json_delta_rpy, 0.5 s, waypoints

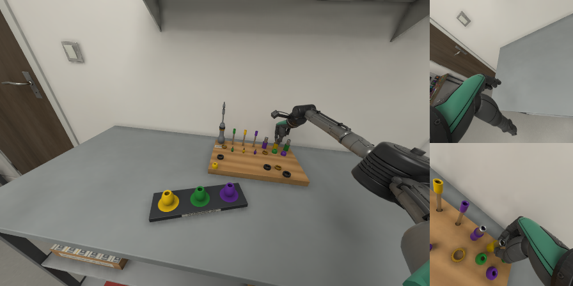R 646 -585 80, 1 0 -100, 92 -39 1, 6, tips 15 32 125, 15 62 126, 7 43 74, -10 40 66, -21 39 60. L 507 329 287, 0 0 -100, -100 0 0, 96, tips 15 12 123, 21 -106 124, 4 -106 125, -13 -107 122, -28 -104 102. Base. Head -20 23. Camera 153 -32 437, 80 -32 -51, -35 -94 5

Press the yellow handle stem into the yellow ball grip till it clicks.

{"right": {"position": {"x": -0.2, "y": 1.1, "z": 19.8}, "grip": 0.00, "thumb": {"thumb_x": 2.3, "thumb_y": 13.3, "thumb_z": -3.7}, "index": {"index_x": 2.2, "index_y": -12.0, "index_z": -3.8}, "middle": {"middle_x": 0.1, "middle_y": 0.2, "middle_z": -4.7}, "ring": {"ring_x": 0.0, "ring_y": 0.0, "ring_z": -5.4}, "little": {"little_x": 1.0, "little_y": 1.0, "little_z": -5.0}}, "left": {"position": {"x": 0.1, "y": 0.0, "z": -0.1}}, "base": {"forward": -0.1, "left": 0.0, "turn_left": 0.0}}
